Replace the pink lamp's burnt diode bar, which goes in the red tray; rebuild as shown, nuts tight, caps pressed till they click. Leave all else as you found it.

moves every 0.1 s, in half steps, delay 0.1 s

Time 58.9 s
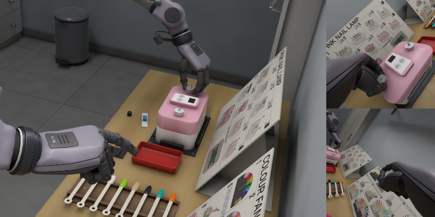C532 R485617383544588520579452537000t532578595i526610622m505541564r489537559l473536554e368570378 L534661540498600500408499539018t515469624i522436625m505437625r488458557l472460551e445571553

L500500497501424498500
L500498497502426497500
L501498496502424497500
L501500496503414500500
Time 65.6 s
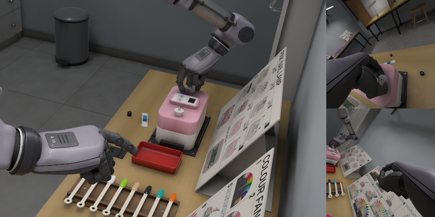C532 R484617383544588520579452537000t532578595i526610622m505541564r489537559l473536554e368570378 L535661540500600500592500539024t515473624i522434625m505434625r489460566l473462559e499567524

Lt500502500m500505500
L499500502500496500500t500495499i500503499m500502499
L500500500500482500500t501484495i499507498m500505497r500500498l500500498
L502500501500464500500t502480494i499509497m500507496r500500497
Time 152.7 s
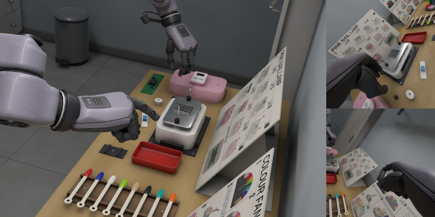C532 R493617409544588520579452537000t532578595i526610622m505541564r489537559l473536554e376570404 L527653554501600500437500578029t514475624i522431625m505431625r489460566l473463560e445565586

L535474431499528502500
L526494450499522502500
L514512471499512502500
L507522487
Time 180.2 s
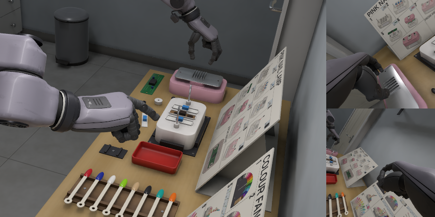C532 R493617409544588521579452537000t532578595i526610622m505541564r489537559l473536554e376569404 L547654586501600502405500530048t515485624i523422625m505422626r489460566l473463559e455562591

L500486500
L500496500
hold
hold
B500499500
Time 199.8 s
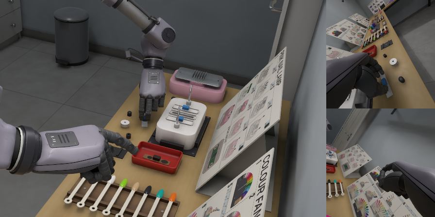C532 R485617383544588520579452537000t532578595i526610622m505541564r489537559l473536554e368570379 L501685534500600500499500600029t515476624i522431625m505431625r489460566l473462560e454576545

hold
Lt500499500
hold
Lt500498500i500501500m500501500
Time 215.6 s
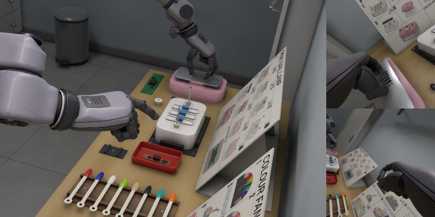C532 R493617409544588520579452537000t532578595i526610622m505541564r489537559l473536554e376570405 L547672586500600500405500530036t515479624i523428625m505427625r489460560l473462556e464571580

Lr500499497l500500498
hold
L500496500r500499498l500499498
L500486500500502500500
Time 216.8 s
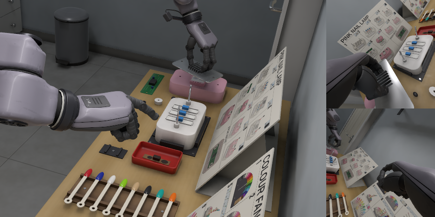C532 R493617409544588520579452537000t532578595i526610622m505541564r489537559l473536554e376570405 L539652559500600501445499583036t515479624i523428625m505427625r488457556l472460551e457565589

L472472394499576502500
L473476390499580502500
L472478391497578500500
L473482400497572500500
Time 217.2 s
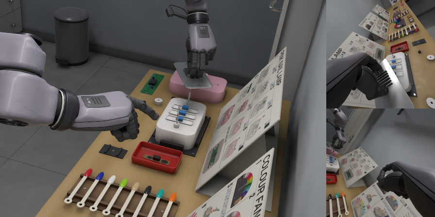C532 R493617409544588520579452537000t532578595i526610622m505541564r489537559l473536554e376570405 L533647537501600500498500600036t515479624i523428625m505427625r488457556l472460551e460573578

L477488412499564502500
L484502432499550502500
L491514454499534502500
L495522477500516503500
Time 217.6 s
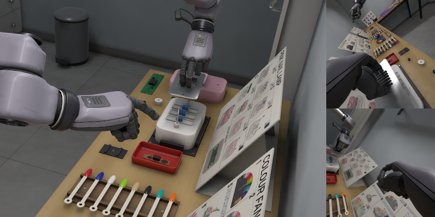C532 R493617409544588520579452537000t532578595i526610622m505541564r489537559l473536554e376570405 L529648525500600500529500596036t515479624i523428625m505427625r488457556l472460551e463581561

L498522489500506500500
L500516497500502500500
L500508500
L500504500
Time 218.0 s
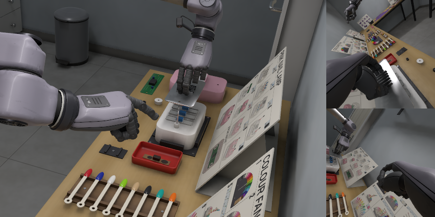C532 R493617409544588520579452537000t532578595i526610622m505541564r489537559l473536554e376570405 L529652524500600500531500595036t515479624i523428625m505427625r488457556l472460551e464582558

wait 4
L500500500
hold
hold
L500502500500498497500
L497506500
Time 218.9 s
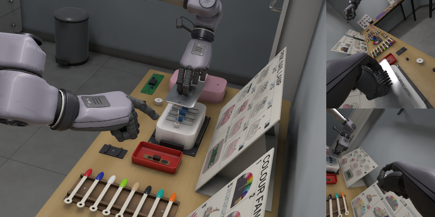C532 R493617409544588520579452537000t532578595i526610622m505541564r489537559l473536554e376570405 L529652524500600500531500595036t515479624i523428625m505427625r488457556l472460551e464582558

L497508500500498497500
L500508500
L500508500
L500508500
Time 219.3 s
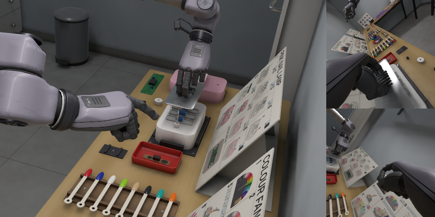C532 R493617409544588520579452537000t532578595i526610622m505541564r489537559l473536554e376570405 L529654524502600500530500595036t515479624i523428625m505427625r488457556l472460551e463582557

L500508500
L500508500
hold
hold
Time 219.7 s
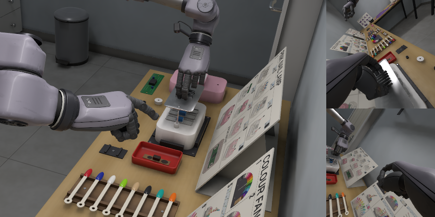C532 R493617409544588520579452537000t532578595i526610622m505541564r489537559l473536554e376570405 L529656524502600500530500595036t515479624i523428625m505427625r488457556l472460551e463582557

hold
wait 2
L500512500
L500528500
L500544500
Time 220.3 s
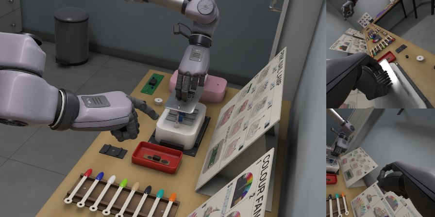C532 R493617409544588520579452537000t532578595i526610622m505541564r489537559l473536554e376570405 L529660524502600500530500595036t515479624i523428625m505427625r488457556l472460551e464582555

L500552500
L500546500
L500528500
L500514500
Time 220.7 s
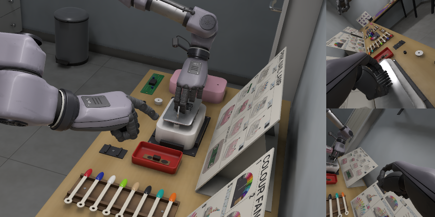C532 R493617409544588520579452537000t532578595i526610622m505541564r489537559l473536554e376570405 L529668524502600500530500595036t515479624i523428625m505427625r488457556l472460551e468583551

hold
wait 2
Lt502485497i500507499m500507498
L500500500t500499500i500501500m500501500
Lt500501500i500499500m500499500
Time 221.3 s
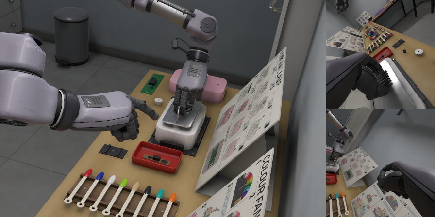C532 R493617409544588520579452537000t532578595i526610622m505541564r489537559l473536554e376570405 L529669524502600500530500595038t515480624i523427625m505427625r488457556l472460551e468583551

hold
Lt500500499i500499500m500499500
Li500499500m500499500
Lt500504500i500495500m500495500
Lt500505501r500502504l500501504
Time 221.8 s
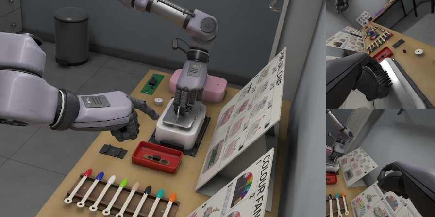C532 R493617409544588520579452537000t532578595i526610622m505541564r489537559l473536554e376570405 L529669524502600500530500595043t515482624i523424625m505424625r488457556l472460551e468583551

Lt500504501m500498500r500503506l501502505
Lt500501500i500499500r500503507l500502506
L500494500t500499500r500501505l500501505
L500486500i500501500r500500504
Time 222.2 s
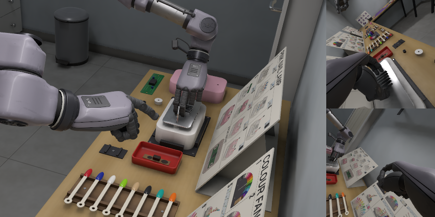C532 R493617409544588520579452537000t532578595i526610622m505541564r489537559l473536554e376570405 L529668524502600500530500595049t515486624i523421625m505422625r489460563l473463557e468583551

L500468500
L500448500
L493440500
L485446497500498500500
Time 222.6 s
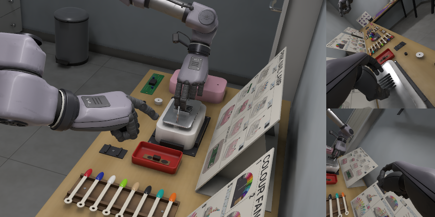C532 R493617409544588520579452537000t532578595i526610622m505541564r489537559l473536554e376570405 L528658524502600500530499595048t515485625i523422625m505422625r489460566l473463559e463582555

L471460489499494502500
L456478483499490502500
L437500477499488502500
L424522473500486503500
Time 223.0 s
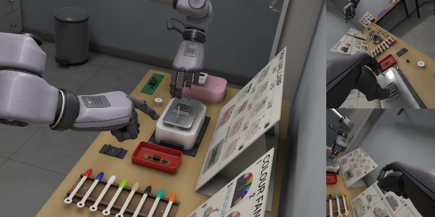C532 R493617409544588520579452537000t532578595i526610622m505541564r489537559l473536554e376570405 L519653520502600500523500597048t515485625i523422625m505422625r489460566l473463559e452582558

L419538469500484503500
L419548469499484502500
L419556472500484500500
L424562473500486500500
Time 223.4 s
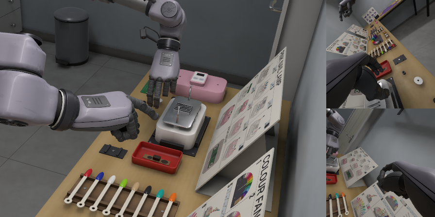C532 R493617409544588520579452537000t532578595i526610622m505541564r489537559l473536554e376570405 L503662514500600500513500599048t515485625i523422625m505422625r489460566l473463559e436581550

L436564476500488500500
L456564483500492500500
L473554490500496500500
L491536496500498500500
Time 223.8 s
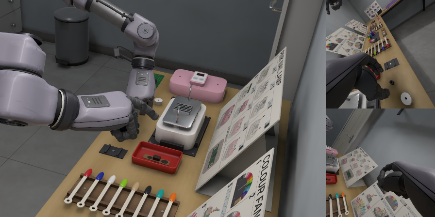C532 R493617409544588520579452537000t532578595i526610622m505541564r489537559l473536554e376570405 L491676510500600500505500600048t515485625i523422625m505422625r489460566l473463559e431581544

L498522499
L500512500
L500508500
hold
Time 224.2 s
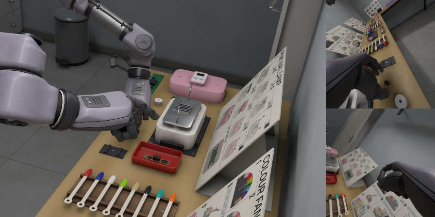C532 R493617409544588520579452537000t532578595i526610622m505541564r489537559l473536554e376570405 L490680510500600500505500600048t515485625i523422625m505422625r489460566l473463559e433582543

hold
L500500500
hold
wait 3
L500512500t500496500i500504500m500504500
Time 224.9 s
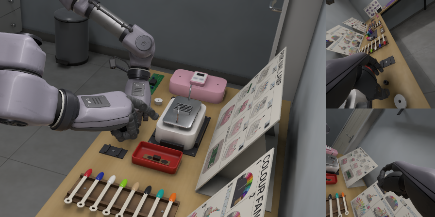C532 R493617409544588520579452537000t532578595i526610622m505541564r489537559l473536554e376570405 L490680510500600500505500600048t515485625i523422625m505422625r489460566l473463559e433582543

L500524500t500493500i499507500m500507500
L500528500t500490500i499510500m500510500
L500524500t500495500i500505500m500505500
L500516500t500496500i500505500m500505500
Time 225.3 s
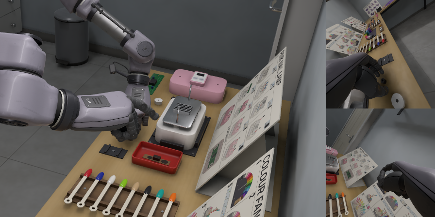C532 R493617409544588520579452537000t532578595i526610622m505541564r489537559l473536554e376570405 L490686510500600500505500600030t515476625i522431625m505431625r489460566l473463559e437583542

Lt500498499i500502499m500502499
Lt501489497i499506498m500506498r500500498l500500499
Lt502479494i499510497m500510496r500500497l500500497
Lt502480494i499510498m500510497r500500497
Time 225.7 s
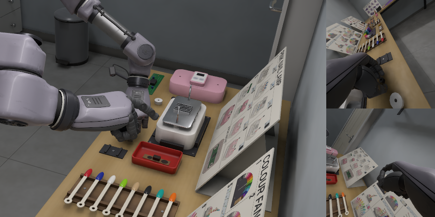C532 R493617409544588520579452537000t532578595i526610622m505541564r489537559l473536554e376570405 L490686510500600500505500600012t516465622i522438623m505438623r489460564l473462558e437583542

Lt499508503i500495502m500497502r500500502l500500502
Lt499510504i500495502m500496503l500500503
Lt499504502i500498501m500498501r500500501l500500501
Lt501491498i500505499m500505499r500500497l500500497
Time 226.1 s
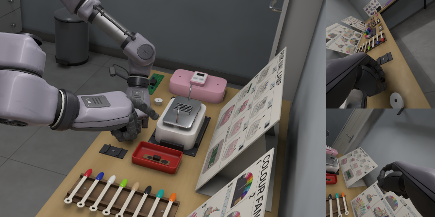C532 R493617409544588520579452537000t532578595i526610622m505541564r489537559l473536554e376570405 L491686510500600500505500600016t515468624i522436625m505437625r489460565l473463559e437583542

Lt501489497i499506498m500506498
Li500505499m500505499r500500497
Lm500503499r500500497l500500498
Ll500500498
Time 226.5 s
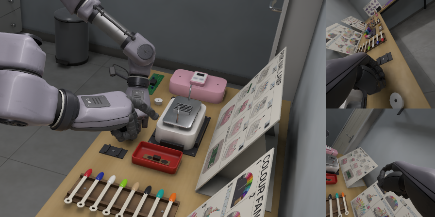C532 R493617409544588520579452537000t532578595i526610622m505541564r489537559l473536554e376570405 L490686510500600500505500600006t516462622i522440624m505441624r489460561l473463556e437583542

Li500504499m500503499r500500497l500500498
Lt500495499r500499497l500499498
Ll500499498
Lr500499498l500499498
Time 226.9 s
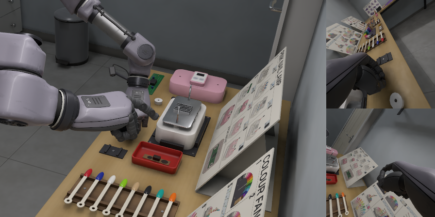C532 R493617409544588520579452537000t532578595i526610622m505541564r489537559l473536554e376570405 L491686510500600500505500600006t516462623i522440624m505442624r488459557l473462553e437583542

Lt500494498m500503499r500499499
Lr500499499l500499499
Lr500499499
L500500500500498500500i500504499m500504499r500499499l500499499
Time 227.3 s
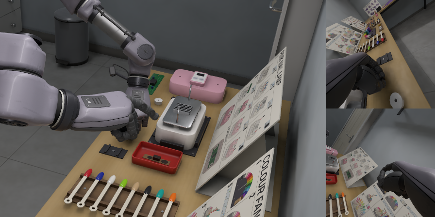C532 R493617409544588520579452537000t532578595i526610622m505541564r489537559l473536554e376570405 L491686510500600500505500600005t515462623i522440624m505442624r488458556l472461551e437583542

hold
hold
Lt500497499i500502499m500502499
L500498500t500499500i500499500m500499500
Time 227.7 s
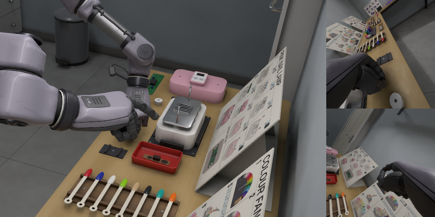C532 R493617409544588520579452537000t532578595i526610622m505541564r489537559l473536554e376570405 L491686510500600500504500600006t515462623i522441624m505442624r488457556l472460551e437583542

Lt500501500
Li500499500m500499500
Lt500501500i500499500m500499500
hold
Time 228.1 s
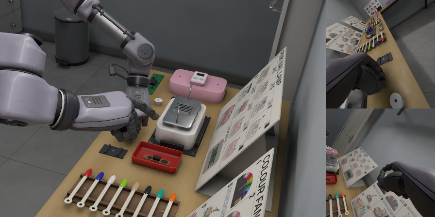C532 R493617409544588520579452537000t532578595i526610622m505541564r489537559l473536554e376570405 L490686510500600500504500600009t515464623i522439625m505440625r488457556l472460551e437583542

hold
hold
Lt500502502i500499501m500501501r500503510l501502509
Lt500499502i500502501m500504501
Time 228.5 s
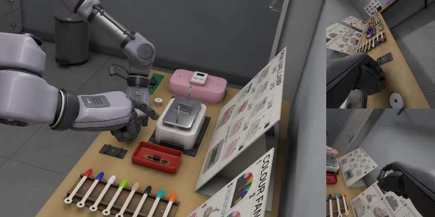C532 R493617409544588520579452537000t532578595i526610622m505541564r489537559l473536554e376570405 L491686510500600500504500600010t515465624i522438625m505440625r488459558l473461553e437583542

Lt500497500i500503500
Lt500494500i499506500m500506500r500500503
Lt500498499i500502499m500501499
Lt500494498i500502499m500503498r500499500l500500499
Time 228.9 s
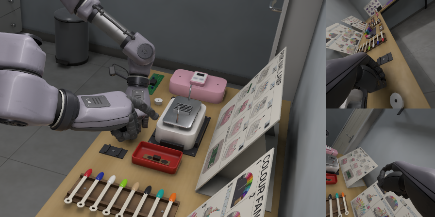C532 R493617409544588520579452537000t532578595i526610622m505541564r489537559l473536554e376570405 L491686510500600500504500600006t515464625i522441626m505444626r489460566l473462560e437583542

Lt501489496i500504498m500504497r500500497l500500497
Lt501487495i500505498m500506497
Lt501488496i500506498r500500497l500500497
Lr500500497
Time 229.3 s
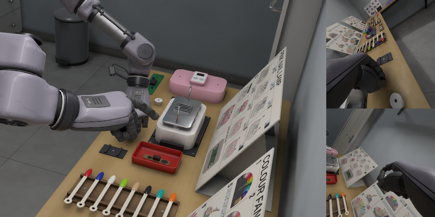C532 R493617409544588520579452537000t532578595i526610622m505541564r489537559l473536554e376570405 L491686510500600500504500600004t515462624i522440625m505444625r489460563l473462556e437583542

Lr500500497l500500498
Lr500500497l500500498
hold
L500498500r500499497l500499498
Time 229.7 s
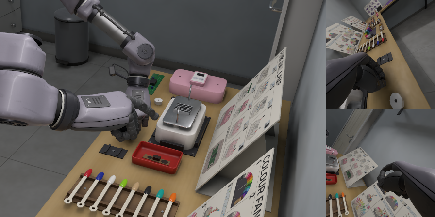C532 R493617409544588520579452537000t532578595i526610622m505541564r489537559l473536554e376570405 L491686510500600500504500600004t515462624i522440625m505444625r489460559l473462554e437583542

L500488500
L500476500
L500462500r500499499l500499498
L506448499
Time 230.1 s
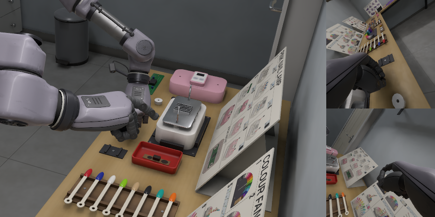C532 R493617409544588520579452537000t532578595i526610622m505541564r489537559l473536554e376570405 L491681510500600500504500600004t515462624i522440625m505444625r488459557l473461552e433582543

L521440498
L538436498r500499499l500499500
L556426498
L566420498
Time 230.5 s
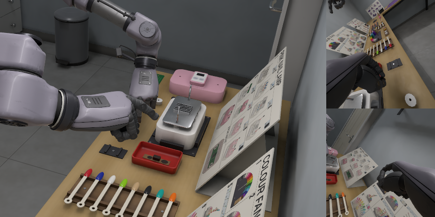C532 R493617409544588520579452537000t532578595i526610622m505541564r489537559l473536554e376570405 L498666509500600500504500600004t515462624i522440625m505444625r488457556l472460551e432581545

L574420496
L580422495
L580428495
L570438496
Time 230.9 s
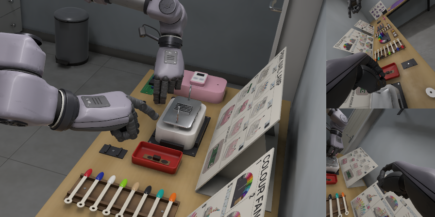C532 R493617409544588520579452537000t532578595i526610622m505541564r489537559l473536554e376570405 L514650508500600500504500600004t515462624i522440625m505444625r488457556l472460551e442583548

L554460497500502500500
L540484499
L523506499
L510518500
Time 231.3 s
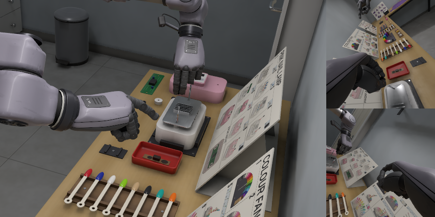C532 R493617409544588520579452537000t532578595i526610622m505541564r489537559l473536554e376570405 L524646508500600500505500600004t515462624i522440625m505444625r488457556l472460551e451584548

L501518498
L500510500
L500506500
hold
